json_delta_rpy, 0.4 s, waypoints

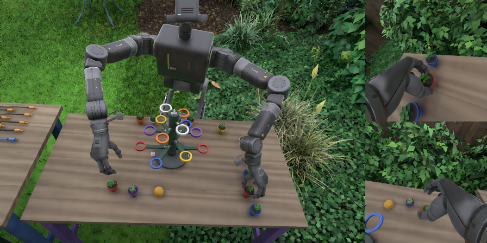R 735 -101 194, -1 42 -91, 100 1 0, 58, tips 15 10 124, 24 83 125, 6 84 125, -10 40 66, -21 39 59. L 629 461 53, 17 -12 -98, -59 -81 0, 41, tips 15 -18 124, 24 -73 125, 6 -75 125, -10 -40 63, -21 -39 57. Base. Camera 1155 214 998, -66 -11 -74, -24 97 7

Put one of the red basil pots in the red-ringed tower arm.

{"right": {"position": {"x": -0.2, "y": -0.3, "z": 0.1}, "thumb": {"thumb_x": 0.1, "thumb_y": 0.0, "thumb_z": 0.0}, "index": {"index_x": 0.0, "index_y": -0.2, "index_z": 0.0}, "middle": {"middle_x": 0.4, "middle_y": 0.7, "middle_z": 0.0}, "ring": {"ring_x": -0.1, "ring_y": 0.8, "ring_z": -0.6}, "little": {"little_x": -0.1, "little_y": 0.4, "little_z": -0.5}}, "left": {"position": {"x": -31.3, "y": -35.4, "z": 47.3}, "rotation": {"roll": -0.1, "pitch": -0.2, "yaw": -11.3}, "grip": 0.27, "thumb": {"thumb_x": 0.7, "thumb_y": -11.8, "thumb_z": -2.0}, "index": {"index_x": -0.6, "index_y": 5.1, "index_z": -0.8}, "middle": {"middle_x": 0.0, "middle_y": 7.1, "middle_z": -2.1}, "ring": {"ring_x": 0.1, "ring_y": 0.1, "ring_z": -4.1}, "little": {"little_x": 0.9, "little_y": 0.0, "little_z": -2.3}}}
